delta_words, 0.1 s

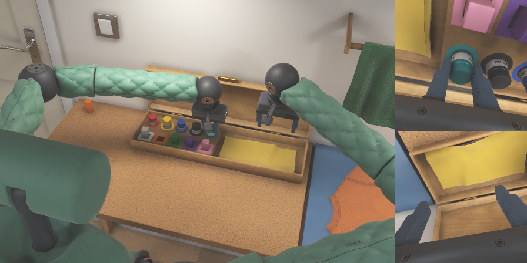R 235 878 1007, 8 97 25, -96 0 29, 90. L 45 1023 1158, 7 97 25, -96 0 29, 29. Base. Camera 1882, 0 67 74, 100 0 0

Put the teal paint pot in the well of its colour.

R right 0 L down 4 close 4 B500500500
